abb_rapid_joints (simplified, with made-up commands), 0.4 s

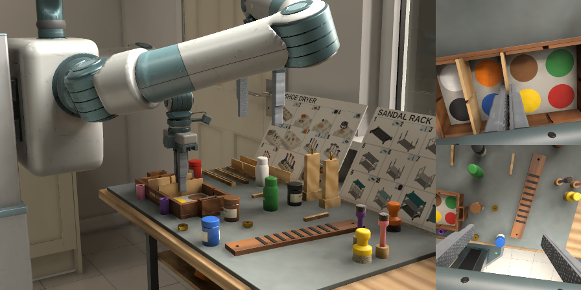R joints 112 53 -88 125 -67 98 -106, 458 -252 310, 0 0 -100, 0 -100 0, 128. L joints 92 30 -109 130 -100 75 -79, 428 103 53, 0 0 -100, 0 -100 0, 4. Torso joints 675. Base. Camera -322 -1366 541, 50 84 -22, 86 -52 -1
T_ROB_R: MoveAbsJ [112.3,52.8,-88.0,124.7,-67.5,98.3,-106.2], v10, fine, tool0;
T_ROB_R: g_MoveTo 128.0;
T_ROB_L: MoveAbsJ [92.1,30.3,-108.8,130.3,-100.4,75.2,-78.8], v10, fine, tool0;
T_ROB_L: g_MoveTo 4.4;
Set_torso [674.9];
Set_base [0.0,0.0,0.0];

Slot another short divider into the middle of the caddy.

T_ROB_L: MoveAbsJ [92.1,30.3,-108.8,130.3,-100.3,75.3,-78.7], v10, fine, tool0;
T_ROB_L: g_MoveTo 24.4;
Set_base [0.1,-0.1,0.0];
